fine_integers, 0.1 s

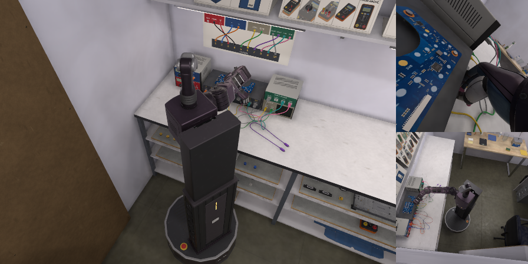R 323 -560 849, -2 -3 -100, -87 -50 3, 10, tips 10 28 104, 18 50 105, 4 51 105, -10 46 102, -23 47 92. Base. Camera -679 388 2125, 56 -33 -76, -54 -84 -3
32267,-56027,84888,26948,-15530,-15,1049,984,2779,10421,1790,5039,10502,410,5136,10532,-1016,4598,10197,-2345,4736,9201,0,0,0

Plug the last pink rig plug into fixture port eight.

32372,-56190,84850,26944,-15504,23,0,1485,5278,9322,1687,3739,10002,376,4097,10088,-1016,4395,10195,-2345,4536,9201,4,-8,0
